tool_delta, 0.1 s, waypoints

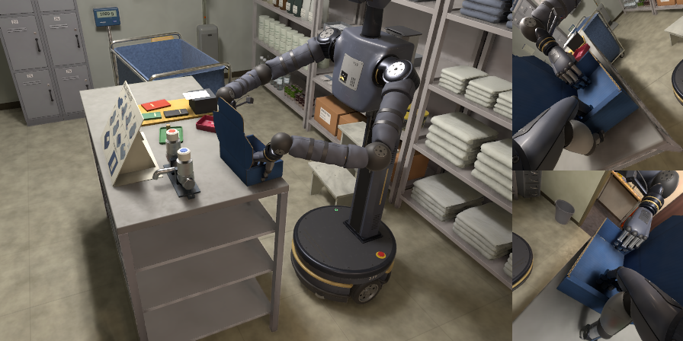R -57 877 1489, -4 100 7, 43 8 -90, 81, tips 15 -2 124, 21 96 125, 5 92 125, -13 96 121, -27 97 106. L 40 874 1290, -10 99 -5, 48 1 -87, 4, tips 16 -41 122, 21 -59 124, 4 -60 124, -12 -61 120, -27 -61 109. Base. Camera 1748, 1 55 84, 100 -2 0

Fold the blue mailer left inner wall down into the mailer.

R499492497503500500503t500500500i500501500m499509501r500500500l500500500 L496494500500487500496t503473487i500517494m500510496r500502499l500502500 B500500500
